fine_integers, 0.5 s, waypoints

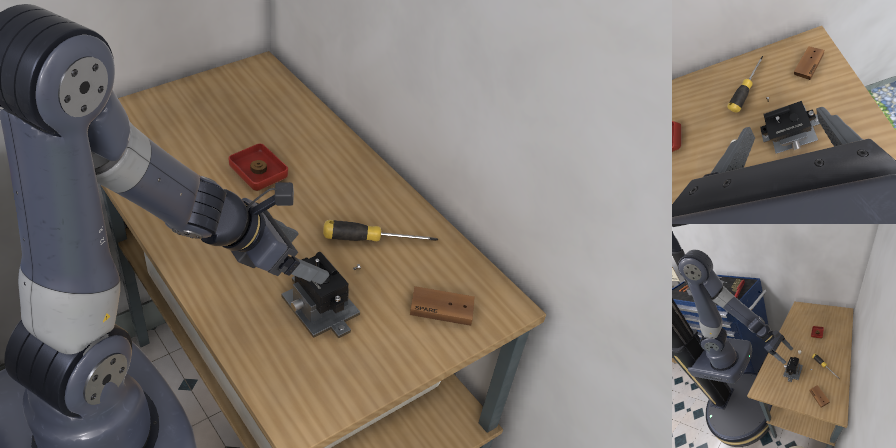R 431 39 135, 69 -15 -71, -17 -99 5, 90. Base. Camera -57 -607 997, 46 54 -70, 78 -62 4
43109,3889,13463,28056,-2064,11402,8951,0,0,0

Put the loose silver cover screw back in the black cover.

49407,5128,13956,25216,-5970,7374,7951,-2,-9,-5
